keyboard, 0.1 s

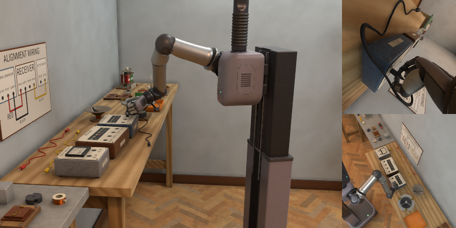R -217 468 1742, -92 39 10, -7 11 -99, 1, tips 14 29 89, 15 48 91, 5 38 53, -9 36 47. Base. Camera 1418, 0 26 96, 100 0 0

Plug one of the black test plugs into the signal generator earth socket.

> z2 thumb -1 -2 0 index 0 1 0
